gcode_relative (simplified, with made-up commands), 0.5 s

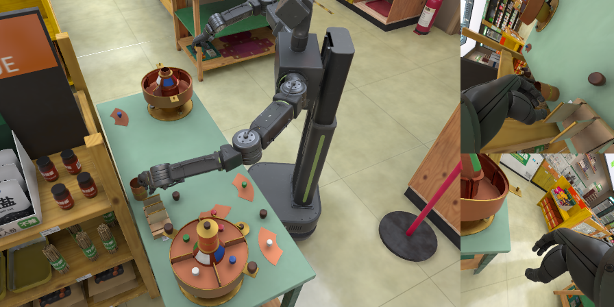R 511 -360 173, 0 -1 -100, 98 -20 0, 34, tips 12 16 104, 20 62 105, 5 63 106, -8 34 56, -18 32 50. L 587 518 128, 26 15 -96, -51 86 0, 12, tips 13 -27 104, 20 -51 106, 6 -52 105, -8 -34 55, -18 -33 50. Base. Camera 246 1269 1170, 4 -68 -74, -100 -7 1

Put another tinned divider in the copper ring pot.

T2 G91 G1 X1.2 Y1.8 Z-2.7 A0.0 B-0.3 C-0.5 S12.0
